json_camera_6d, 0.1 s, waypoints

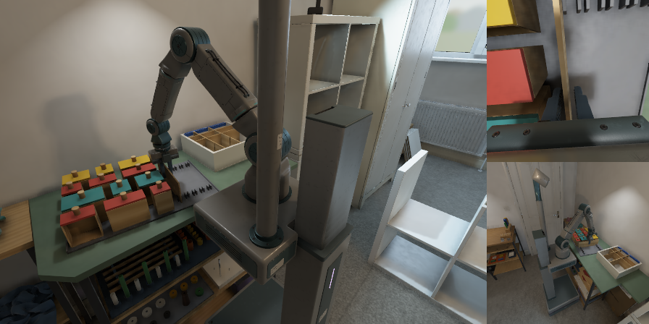R -331 52 1062, 2 88 48, 83 -28 48, 20. Base. Camera 617, -2 -88 -48
{"arm": {"position": [-0.331, 0.052, 1.062], "rotation": [-0.553, -0.392, 0.735, 0.833, -0.278, 0.479], "gripper": 0.020}, "base": [0.000, 0.000, 0.000]}

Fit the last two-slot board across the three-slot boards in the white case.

{"arm": {"position": [-0.332, 0.056, 1.064], "rotation": [-0.562, -0.390, 0.729, 0.827, -0.280, 0.488], "gripper": 0.020}, "base": [0.000, 0.000, -0.001]}
